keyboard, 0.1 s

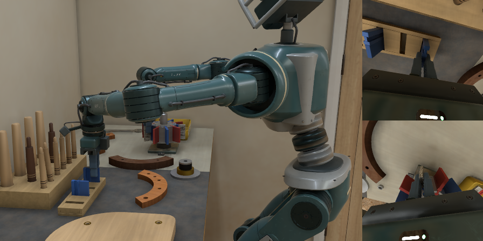R -126 439 1559, 1 100 0, -50 0 87, 7. L -260 476 1208, -1 100 1, 10 0 99, 7. Base. Camera 1271, 0 25 97, 100 -1 0

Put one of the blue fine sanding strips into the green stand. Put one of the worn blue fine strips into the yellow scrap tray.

R> r1 x7 L> r1 x7
